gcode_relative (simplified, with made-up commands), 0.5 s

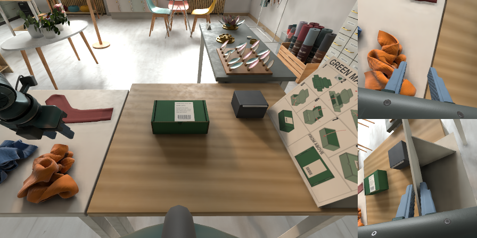R 505 -531 239, 56 41 -72, -1 -87 -50, 12. L 444 330 160, 34 -1 -94, 0 -100 1, 40. Base. Head 0 43. Camera 112 0 529, 73 0 -68, 0 -100 0

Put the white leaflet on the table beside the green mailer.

T1 G91 G1 X0.1 Y-0.2 Z1.3 A0.0 B0.0 C0.0 S0.1
